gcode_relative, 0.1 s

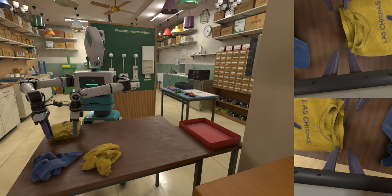R 519 -140 869, -15 8 -99, 92 37 -11, 30. L 473 -10 864, -9 -17 -98, -92 -36 14, 26. Base. Camera 1320 451 1306, -97 0 -24, 0 100 0

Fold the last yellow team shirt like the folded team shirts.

T1 G91 G1 X2.9 Y1.2 Z1.2 A0.3 B-0.8 C0.0 S30.4
T2 G91 G1 X2.7 Y1.1 Z1.9 A0.3 B-0.8 C0.0 S29.6
